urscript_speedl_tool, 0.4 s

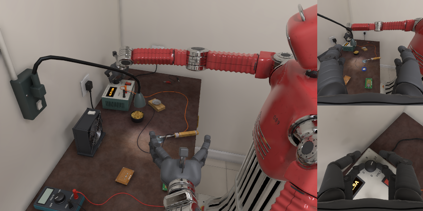R -201 681 1125, -34 80 50, 83 0 56, 42, tips 19 -29 146, 18 29 147, -18 22 150, -18 -20 149. L 84 463 443, 5 10 99, 100 -1 -5, 126, tips 18 74 147, 18 -74 147, -18 -74 147, -18 74 147. Camera 1553, 4 61 79, 100 -6 0

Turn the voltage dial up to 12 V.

speedl(in_tool([0.000, 0.000, 0.000, -0.02, -0.01, 0.01]), a=5) # right
rq_move(170) # right
set_thumb([0.000, 0.000, 0.000]) # right
set_index([0.000, 0.000, 0.000]) # right
set_middle([0.000, 0.000, 0.000]) # right
set_ring([0.000, 0.000, 0.000]) # right
speedl(in_tool([0.000, 0.000, 0.000, 0.00, 0.00, 0.00]), a=5) # left
rq_move(0) # left
set_thumb([0.000, 0.000, 0.000]) # left
set_index([0.000, 0.000, 0.000]) # left
set_middle([0.000, 0.000, 0.000]) # left
set_ring([0.000, 0.000, 0.000]) # left
